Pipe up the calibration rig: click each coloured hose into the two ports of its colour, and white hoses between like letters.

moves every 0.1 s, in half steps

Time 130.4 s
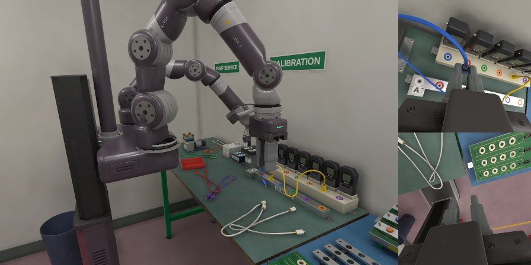C514 R536561390502600500532499405023e489453405 L578590518565574516544481412013e489496504

L546586547536534499500
L543590542534530499500
L535572528521520499500
L522552518511510497500
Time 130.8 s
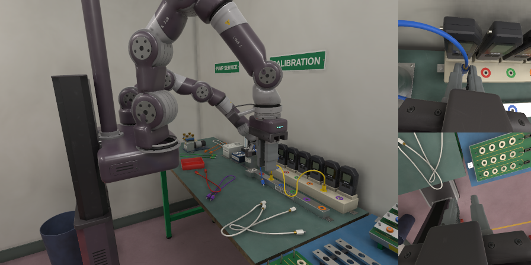C514 R536561390502600500532499405023e489453405 L586609525568571517525499403013e495519508

L510524508
L503504503
hold
hold
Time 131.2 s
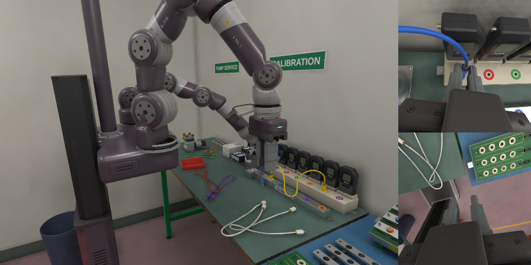C514 R536561390502600500532499405023e489453405 L587611526569570518525500403013e495524508

hold
hold
L499494502
hold
hold
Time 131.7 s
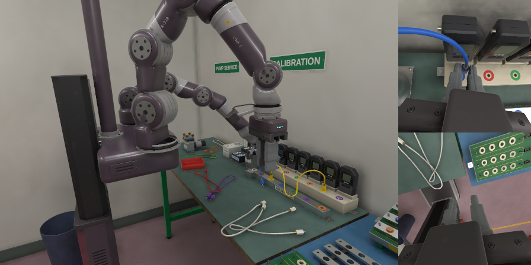C514 R536561390502600500532499405023e489453405 L588610526569570518525500403013e496524508

L497496501
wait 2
L495506503502500501500
L492516506504500499500e506508500
L490520505504500499500e504514501
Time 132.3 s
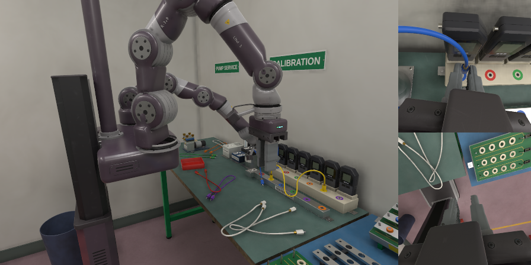C514 R536561390502600500532499405023e489453405 L587612526569570519525502403013e496524508

L490520505504500499500e500516500
Re497502501 L492516504e498518499
Re500498500 L496510501e500516500
L497506501e500510500
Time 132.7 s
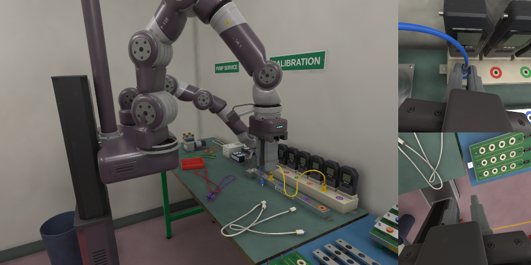C514 R536561390502600500532499405023e489453405 L586616527569570520525504403013e496528508

Le502504501
hold
hold
L496498501
hold
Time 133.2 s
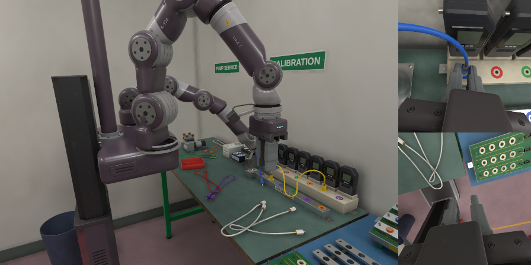C514 R536561390502600500532499405023e489453405 L586616527569570520525504403013e496528508

hold
L496502499
L496506499
L496510501
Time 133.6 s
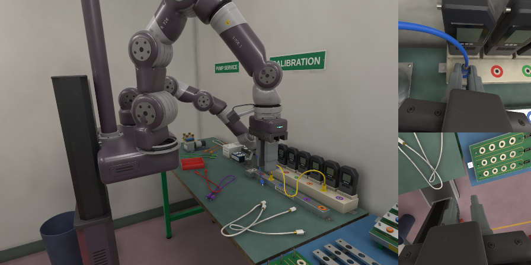C514 R536561390502600500532499405023e489453405 L586617527569570520525504403013e496529508

L496512501499500502500
L492518499498500506500
L490526499
L489534501498500508500
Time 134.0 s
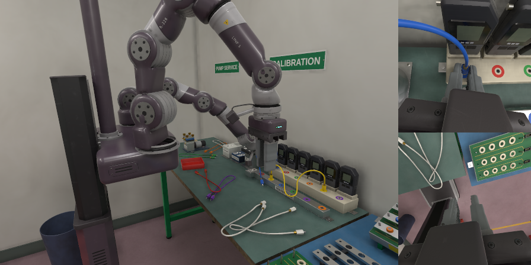C514 R535561390502600500532499405023e489453405 L586619527569570521526504403013e497530508

L487538500
L485542499497502510500
L484544499
hold
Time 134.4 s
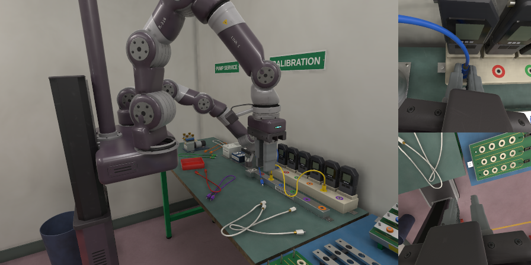C514 R535561390502600500532499405023e489453405 L587620527569569521525504403012e497532508

L485534501497500510500
L487522500498500506500
L489510501499500502500
L493500502498500499500
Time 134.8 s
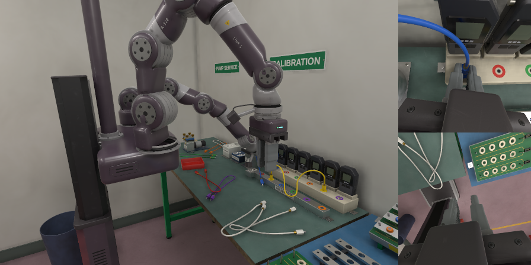C514 R536561390501600500532499405023e489453405 L586620527569569521525504403012e496532508

L494496500
L494494500500500500500
hold
hold
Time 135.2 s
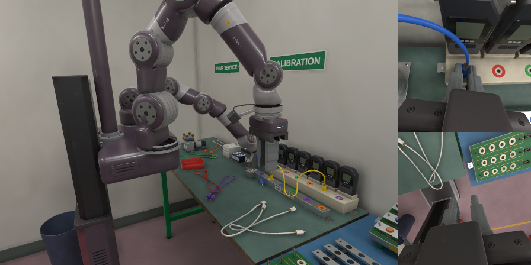C514 R536561390502600500532499405023e488453405 L586620527569569521525504403012e496532508

hold
L496494501500500500510
L496490501500500500509
L501482503499500496500
